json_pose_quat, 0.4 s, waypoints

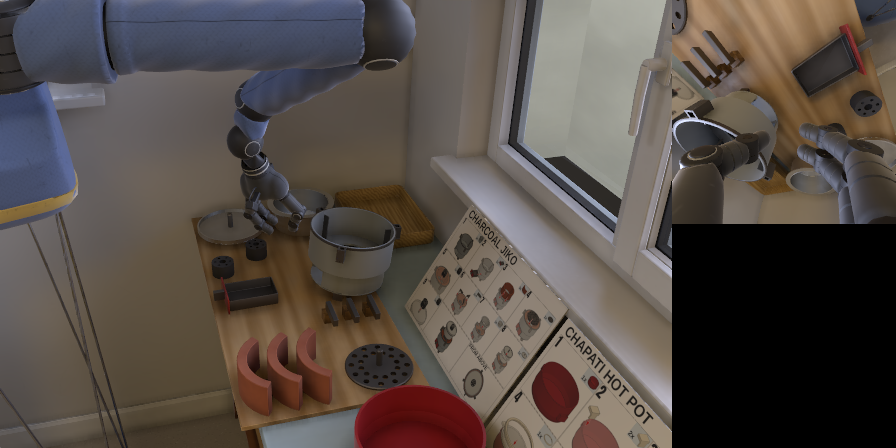R 629 -51 966, 36 11 -93, -57 82 -12, 36, tips 0 -29 176, 15 29 178, -15 29 177. Camera -96 -1410 1847, 47 73 -50, 84 -54 1
{"arm": {"position": [0.629, -0.051, 0.966], "rotation": [0.193, -0.304, 0.933, -0.001], "gripper": 0.036, "thumb": [0.000, -0.029, 0.176], "index": [0.015, 0.029, 0.178], "middle": [-0.015, 0.029, 0.177]}}

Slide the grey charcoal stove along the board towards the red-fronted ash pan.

{"arm": {"position": [0.691, -0.065, 0.989], "rotation": [0.046, -0.559, 0.828, -0.006], "gripper": 0.028, "thumb": [0.000, -0.028, 0.176], "index": [0.015, 0.028, 0.178], "middle": [-0.015, 0.028, 0.178]}}
